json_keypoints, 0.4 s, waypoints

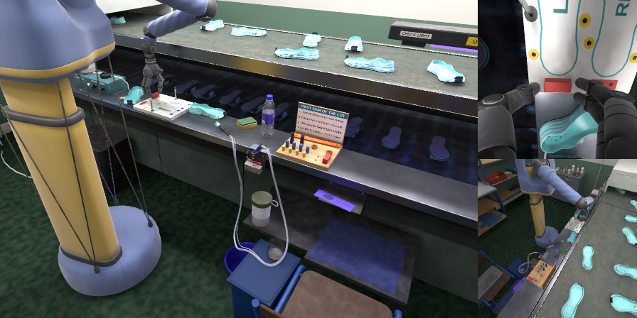R 645 -24 811, 0 1 -100, -96 28 1, 63, tips 0 -44 176, 15 42 178, -15 42 178. Base. Camera -1011 -1080 1562, 80 24 -55, 30 -96 1
{"arm": {"points": [645.3, -25.2, 931.0, 684.9, -35.8, 810.8, 604.9, -12.7, 811.3], "thumb": [0.0, -43.5, 176.2], "index": [15.2, 42.2, 178.1], "middle": [-15.2, 42.3, 178.0]}, "base": [0.0, 0.0, 0.000]}

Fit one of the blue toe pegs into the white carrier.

{"arm": {"points": [645.9, -24.4, 947.2, 685.7, -35.2, 826.9, 605.1, -11.9, 827.4], "thumb": [0.0, -43.8, 176.2], "index": [15.2, 43.0, 178.1], "middle": [-15.2, 43.0, 178.0]}, "base": [-0.1, 0.0, 0.000]}
